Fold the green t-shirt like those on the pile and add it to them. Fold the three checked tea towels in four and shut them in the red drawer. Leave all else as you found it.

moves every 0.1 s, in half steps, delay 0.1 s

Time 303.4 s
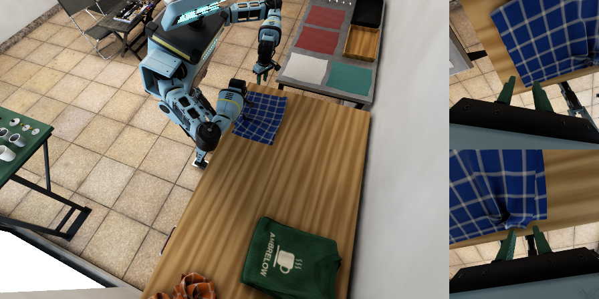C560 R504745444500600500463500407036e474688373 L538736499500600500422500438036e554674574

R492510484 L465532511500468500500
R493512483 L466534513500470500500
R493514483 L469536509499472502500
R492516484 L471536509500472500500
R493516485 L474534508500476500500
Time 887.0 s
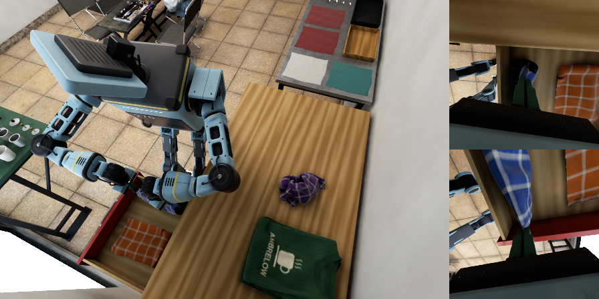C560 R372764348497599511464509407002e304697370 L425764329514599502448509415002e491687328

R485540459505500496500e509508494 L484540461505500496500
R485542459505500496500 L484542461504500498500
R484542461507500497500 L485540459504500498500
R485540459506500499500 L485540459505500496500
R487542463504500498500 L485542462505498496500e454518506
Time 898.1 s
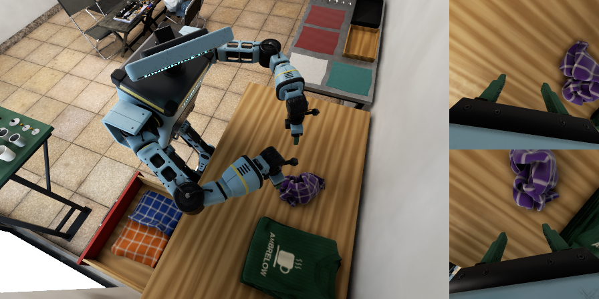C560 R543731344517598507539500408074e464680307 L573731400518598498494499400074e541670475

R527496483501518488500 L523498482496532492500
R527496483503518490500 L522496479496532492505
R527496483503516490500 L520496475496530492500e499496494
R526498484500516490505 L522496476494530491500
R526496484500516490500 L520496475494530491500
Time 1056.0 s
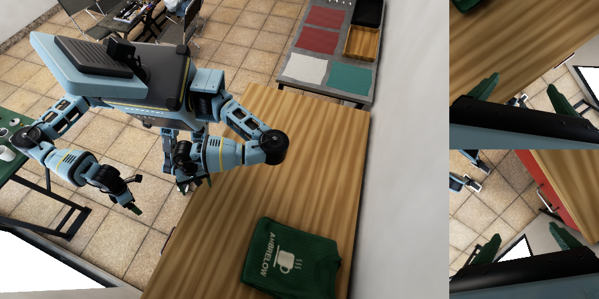C560 R394731318511598486561482423100e318666355 L461723331508597476405500469100e534667348

done
